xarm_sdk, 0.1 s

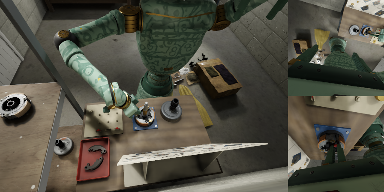R 465 -237 923, -8 48 -87, -94 -34 -10, 10. L 373 138 1322, 3 -1 -100, 0 -100 1, 110. Base. Camera 781 -286 1527, -55 12 -83, 14 99 6
right.set_servo_cartesian([465.4, -237.2, 923.4, -173.7, 28.5, -67.0])
right.set_gripper_position(77)
left.set_servo_cartesian([373.2, 138.2, 1321.9, 179.6, -1.6, 0.2])
left.set_gripper_position(850)
base.move(0.0, 0.0, 0.0)

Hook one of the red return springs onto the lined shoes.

right.set_servo_cartesian([468.4, -235.5, 922.0, -180.4, 28.4, -70.2])
right.set_gripper_position(0)
left.set_servo_cartesian([373.6, 138.7, 1321.7, 179.6, -1.5, 0.2])
